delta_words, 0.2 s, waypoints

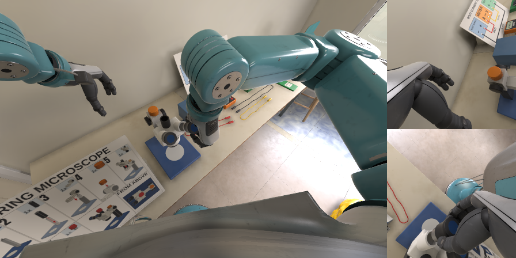R -1 308 220, -44 72 54, 45 70 -55, 30, tips 15 22 124, 22 68 125, 4 67 125. L -261 276 296, 0 100 0, 8 0 -100, 74, tips 15 -3 125, 21 -91 126, 4 -91 126. Base. Camera 610, 0 82 57, 100 0 0

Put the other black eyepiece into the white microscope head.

R left 6 down 8 away 6 ccw 1 close 15t501520495i499488497m500492497 L right 0 close 1t500500500i500500500m500499500 B500500500
